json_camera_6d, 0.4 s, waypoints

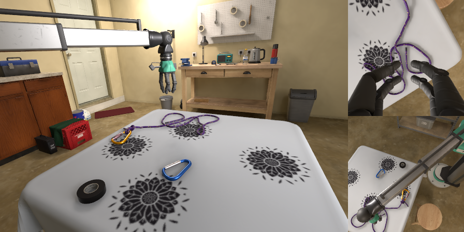R -31 -136 901, 5 94 34, -45 -28 85, 20, tips 18 -18 146, 18 18 147, -18 18 147, -18 -18 147. Camera 1072, -5 -94 -34
{"arm": {"position": [-0.031, -0.136, 0.901], "rotation": [-0.891, 0.196, -0.409, -0.451, -0.280, 0.848], "gripper": 0.020, "thumb": [0.018, -0.018, 0.146], "index": [0.018, 0.018, 0.147], "middle": [-0.018, 0.018, 0.147], "ring": [-0.018, -0.018, 0.147]}}

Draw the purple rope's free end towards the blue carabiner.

{"arm": {"position": [-0.026, -0.034, 0.937], "rotation": [-0.891, 0.196, -0.409, -0.451, -0.279, 0.848], "gripper": 0.020, "thumb": [0.018, -0.018, 0.146], "index": [0.018, 0.018, 0.147], "middle": [-0.018, 0.018, 0.147], "ring": [-0.018, -0.018, 0.147]}}
